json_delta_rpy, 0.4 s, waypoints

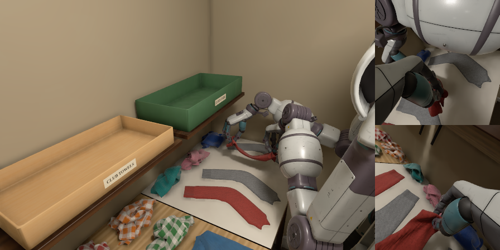R 600 -190 920, 10 8 -99, 82 56 13, 1, tips 22 50 151, 30 71 154, 6 71 153. L 382 -189 926, 0 0 -100, -86 50 0, 0, tips 20 -57 151, 31 -65 153, 5 -68 154. Base. Camera 81 824 1518, 57 -71 -41, -79 -61 -5

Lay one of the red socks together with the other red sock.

{"right": {"position": {"x": 4.9, "y": 161.3, "z": 19.5}, "rotation": {"roll": 1.4, "pitch": -2.2, "yaw": 5.8}, "grip": 0.00, "thumb": {"thumb_x": 0.6, "thumb_y": 7.3, "thumb_z": -2.4}, "index": {"index_x": -0.5, "index_y": -7.4, "index_z": -2.6}, "middle": {"middle_x": 0.2, "middle_y": -1.7, "middle_z": -1.0}}, "left": {"position": {"x": -2.2, "y": 142.3, "z": 18.1}, "rotation": {"roll": -0.1, "pitch": -0.2, "yaw": -2.0}, "thumb": {"thumb_x": 5.6, "thumb_y": -25.5, "thumb_z": -12.6}, "index": {"index_x": -2.3, "index_y": 17.9, "index_z": -8.5}, "middle": {"middle_x": 1.0, "middle_y": 9.7, "middle_z": -4.8}}}
